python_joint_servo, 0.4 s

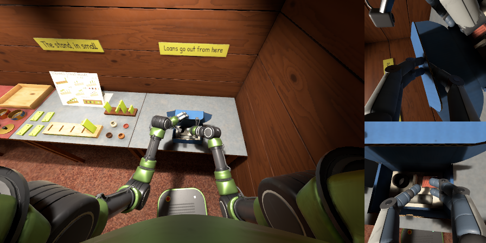R joints -6 -7 111 39 -68 79, 551 -114 925, 61 0 -79, 0 -100 0, 17, tips 0 -17 145, 12 16 147, -12 17 147. L joints -18 5 104 12 -76 -41, 598 -54 1013, 58 -76 -29, 1 35 -93, 0, tips 0 8 145, 12 -10 146, -12 -7 144. Torso joints 691. Base. Head -3 56. Camera 103 -4 1685, 56 -3 -83, -6 -100 0
right.servo_j([-0.108, -0.117, 1.930, 0.689, -1.186, 1.379])
right.gripper.move(0.017)
right.move_thumb(0.000, -0.017, 0.145)
right.move_index(0.012, 0.016, 0.147)
right.move_middle(-0.012, 0.017, 0.147)
left.servo_j([-0.322, 0.095, 1.818, 0.203, -1.335, -0.715])
left.gripper.move(0.000)
left.move_thumb(0.000, 0.008, 0.145)
left.move_index(0.012, -0.010, 0.146)
left.move_middle(-0.012, -0.007, 0.144)
torso.move(0.691)
base.move(0.000, 0.000, 0.000)
head.move(-0.055, 0.974)

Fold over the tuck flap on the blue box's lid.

right.servo_j([-0.108, -0.115, 1.928, 0.689, -1.186, 1.380])
right.move_thumb(0.000, -0.017, 0.146)
right.move_index(0.012, 0.017, 0.146)
right.move_middle(-0.012, 0.018, 0.146)
left.servo_j([-0.356, 0.042, 1.751, 0.048, -0.993, -0.843])
left.move_thumb(0.000, -0.009, 0.137)
left.move_index(0.012, 0.010, 0.137)
left.move_middle(-0.012, 0.003, 0.140)
